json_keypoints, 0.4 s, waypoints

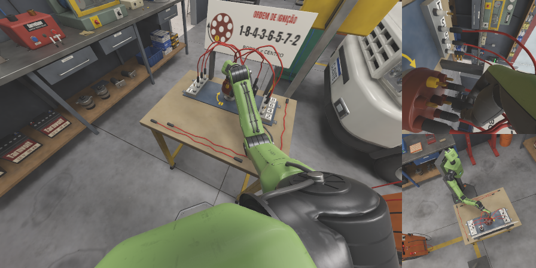R 705 -405 186, 43 -76 -49, 88 47 5, 2, tips 16 35 124, 16 59 125, 7 45 63, -10 43 56. Base. Head -18 56. Camera 118 -22 599, 53 -17 -83, -31 -95 0
{"arm": {"points": [653.8, -314.2, 245.4, 695.7, -410.2, 185.7, 715.0, -399.9, 186.9], "thumb": [15.8, 35.0, 124.0], "index": [16.3, 59.2, 125.0], "middle": [6.7, 44.6, 63.2], "ring": [-9.8, 43.5, 55.7]}, "base": [0.0, 0.0, 0.000], "head": [-0.315, 0.977]}

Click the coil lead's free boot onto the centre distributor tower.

{"arm": {"points": [653.9, -313.8, 238.6, 696.3, -409.5, 179.1, 714.3, -400.0, 180.1], "thumb": [18.9, 57.0, 115.5], "index": [19.4, 38.8, 116.4], "middle": [6.7, 44.7, 63.2]}}
